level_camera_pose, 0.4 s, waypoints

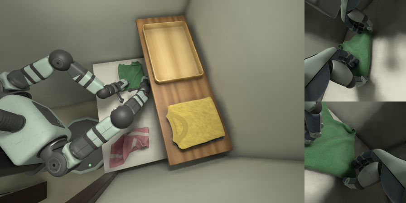R 34 933 443, 2 99 13, 15 -13 98, 36, tips 13 15 104, 18 64 105, 3 63 105, -11 64 102. L -92 935 408, 7 99 12, -56 14 -82, 36, tips 12 -15 104, 18 -64 105, 3 -64 105, -11 -64 102. Base. Camera 965, 9 94 32, 99 -10 0
R509733361502599513515487598036t500500500i500500500m500500500r500500500 L477734352507599512444514418036t500500500i500500500m500500500r500500500 B500500500

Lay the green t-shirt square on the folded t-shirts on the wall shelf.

R509734361502599513515487598035 L477735352507599512444514418036
